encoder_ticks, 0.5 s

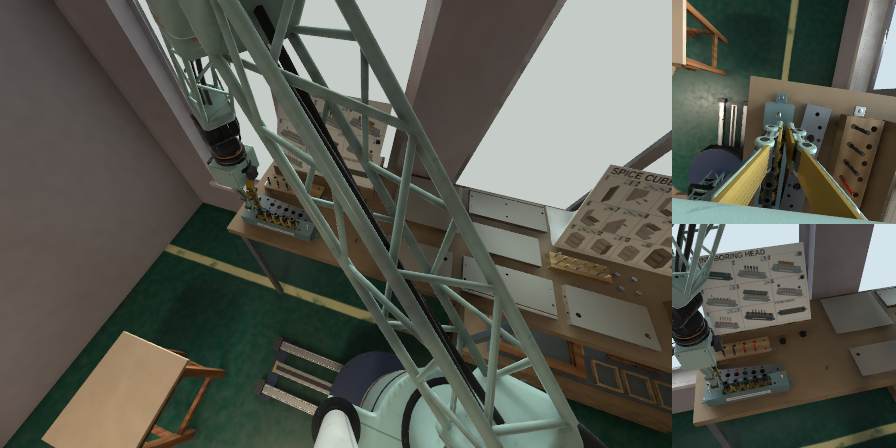R joints -58 50 97 0 33 -32, 458 696 70, 0 0 -100, 100 1 0, 6. Torso joints 225. Base. Camera 46 233 781, 52 18 -84, 33 -94 0
1383,2614,3157,2043,2423,1688,6,225,0,0,2048

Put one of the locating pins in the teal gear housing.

1385,2613,3160,2051,2416,1679,18,225,0,0,2048
